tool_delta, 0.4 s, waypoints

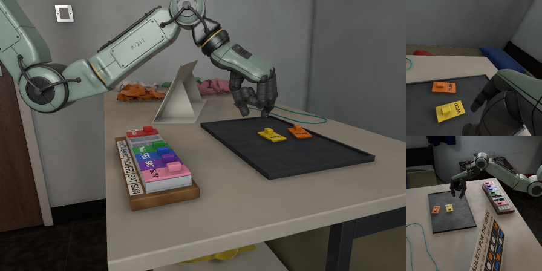R 115 144 672, 11 97 23, 89 1 -46, 14, tips 20 33 148, 21 79 150, 8 52 89, -14 48 79. Base. Camera 230, -1 29 96, 100 3 0

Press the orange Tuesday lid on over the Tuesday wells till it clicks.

R607581549515508446501t500500500i500499500m499500500r500500500 B500500500
